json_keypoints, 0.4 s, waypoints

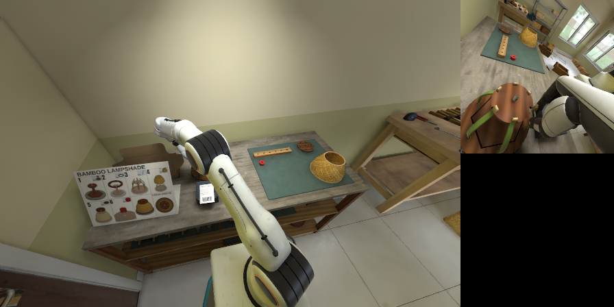R 631 194 141, 3 -3 -100, -49 -87 1, 0, tips 22 51 177, 23 79 178, 9 64 89, -15 61 80, -31 59 74. Base. Camera 22 142 822, 69 -14 -71, -19 -98 0
{"arm": {"points": [627.0, 197.3, 261.3, 636.1, 202.4, 141.4, 626.2, 185.0, 141.5], "thumb": [21.9, 51.4, 176.5], "index": [23.3, 79.5, 178.5], "middle": [9.2, 64.4, 89.5], "ring": [-14.8, 60.9, 79.7], "little": [-31.1, 58.9, 73.5]}, "base": [0.0, 0.0, 0.000]}

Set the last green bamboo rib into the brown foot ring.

{"arm": {"points": [627.1, 198.1, 259.3, 636.1, 202.4, 139.3, 626.2, 185.0, 139.6], "thumb": [22.5, 61.5, 173.7], "index": [24.8, 69.4, 175.3], "middle": [9.2, 64.3, 89.2], "ring": [-15.1, 61.2, 78.9], "little": [-30.3, 58.7, 74.0]}, "base": [-0.1, 0.0, 0.000]}
